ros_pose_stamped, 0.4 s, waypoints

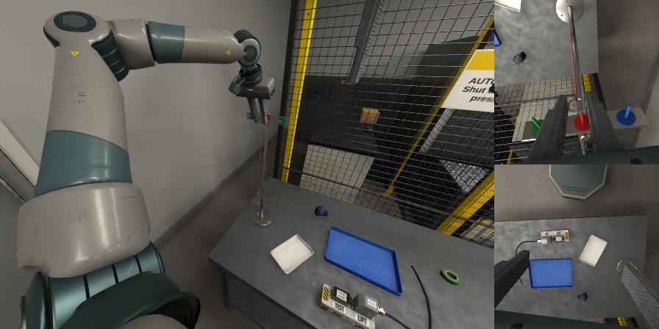R 441 52 1607, 0 0 -100, 0 100 0, 128. L 653 445 1422, 46 9 -88, -19 98 0, 25. Camera 123 61 1626, 64 55 -54, 65 -76 0
right_pose: {position: {x: 0.4406, y: 0.0519, z: 1.6074}, orientation: {x: -0.001, y: -1.000, z: 0.000, w: 0.001}}
right_gripper: {position: 0.1280}
left_pose: {position: {x: 0.6533, y: 0.4451, z: 1.4221}, orientation: {x: -0.094, y: 0.966, z: 0.022, w: 0.241}}
left_gripper: {position: 0.0252}

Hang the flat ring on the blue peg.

right_pose: {position: {x: 0.4404, y: 0.0514, z: 1.6071}, orientation: {x: -0.001, y: -1.000, z: 0.000, w: 0.000}}
left_pose: {position: {x: 0.6446, y: 0.4916, z: 1.4221}, orientation: {x: -0.098, y: 0.966, z: 0.023, w: 0.240}}
left_gripper: {position: 0.0153}
